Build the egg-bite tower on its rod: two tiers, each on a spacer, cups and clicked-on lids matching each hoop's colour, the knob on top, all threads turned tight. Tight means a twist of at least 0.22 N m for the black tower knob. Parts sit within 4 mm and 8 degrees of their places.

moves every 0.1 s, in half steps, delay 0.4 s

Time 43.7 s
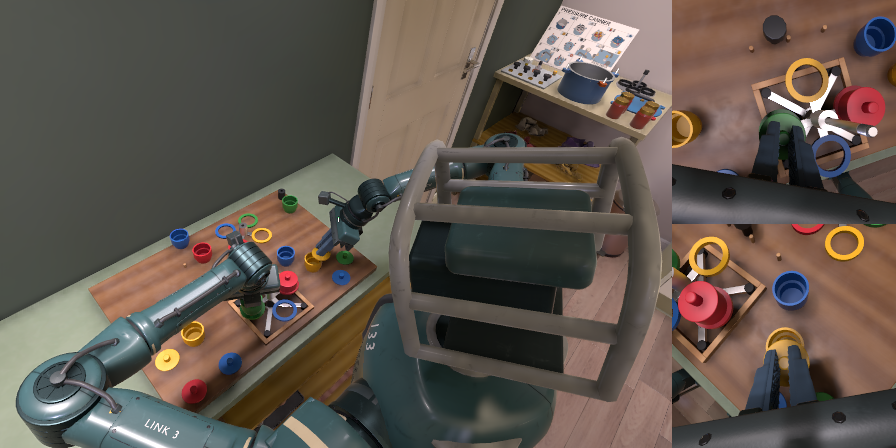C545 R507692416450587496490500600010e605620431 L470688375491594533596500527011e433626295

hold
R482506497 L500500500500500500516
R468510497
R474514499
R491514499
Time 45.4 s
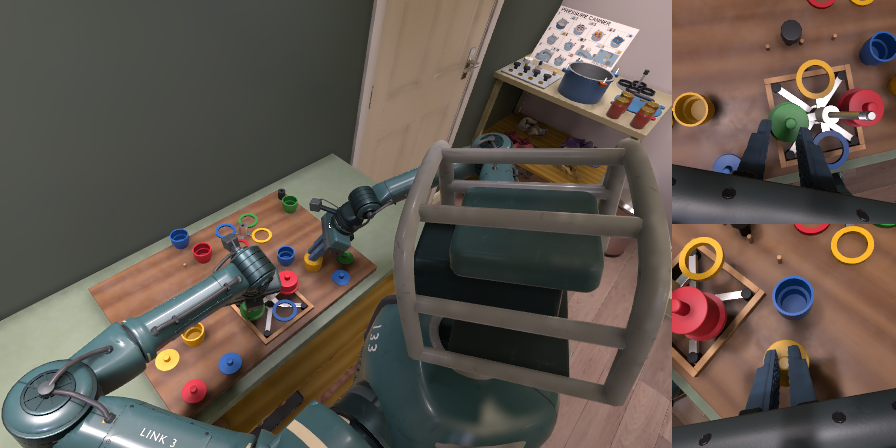C545 R503697416450587496490498599010e598622432 L469683370484592536592500540027e432623292

R454424467502468501500 L488518465507464507500
R445428463500464500500 L489522467507464507500
R443430459500462500500 L491522469507464507500
R443438456500462500500 L489522467506466509500
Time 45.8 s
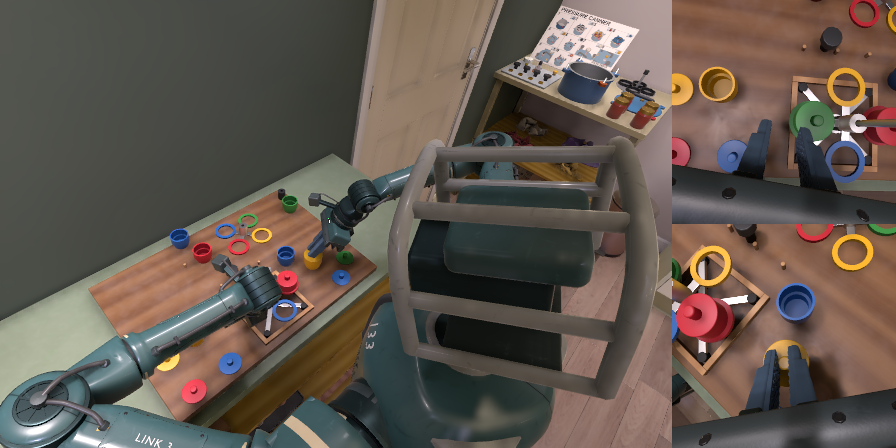C545 R500689414451587492485500599010e597617432 L466686362470588536576500565027e431626289

R437476455500462500500 L489522467506466509500
R433516452499464502500 L489522467506464509500
R435542453499466502500 L489522470504466508500e506514522
R441546458500468503500 L491520471501470508500e504516518
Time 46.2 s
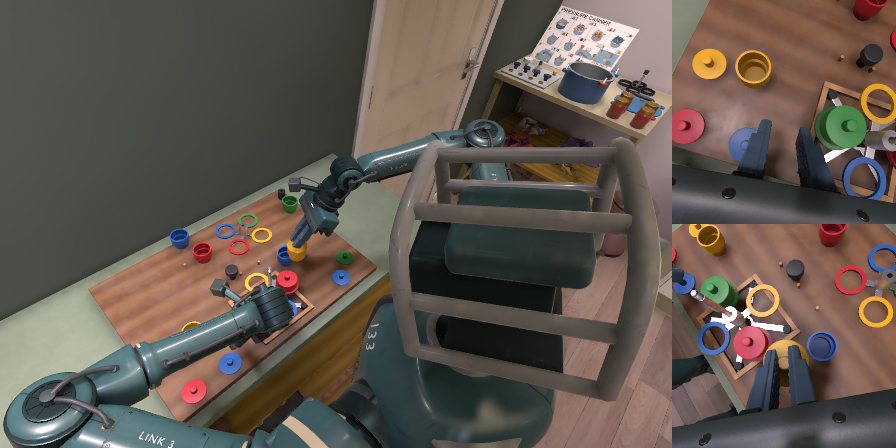C545 R490675407454587481462500593010e588613431 L464690356458585531559500581027e431629290

R456538469502476501500 L494512478501478506500e507506517
R472524480502484501500 L498508486502486504500e503498512
R489512492 L497504493500492503500
hold
